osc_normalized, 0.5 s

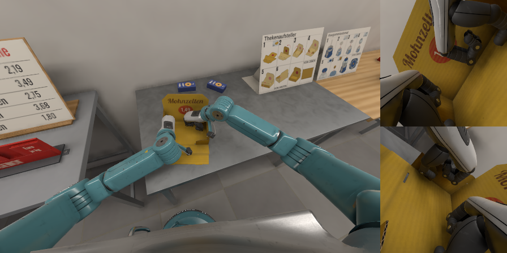R 530 -63 -1, 14 -2 -99, 54 84 6, 5, tips 15 21 106, 21 42 63, 5 40 64. L 524 58 24, 44 27 -85, -90 16 -42, 6, tips 17 -20 106, 20 -42 64, 6 -40 64. Base. Camera 161 -9 499, 60 -7 -80, -12 -99 0

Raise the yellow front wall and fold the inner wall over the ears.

[0.000, 0.000, 0.000, 0.000, 0.000, 0.000, 0.87, 0.000, 0.000, 0.000, 0.000, 0.000, 0.000, 0.000, 0.000, 0.000, -0.300, -0.144, 0.166, -0.105, 0.338, -0.137, 0.88, 0.000, 0.000, 0.000, 0.000, 0.000, 0.000, 0.000, 0.000, 0.000, 0.000, 0.000, 0.000]
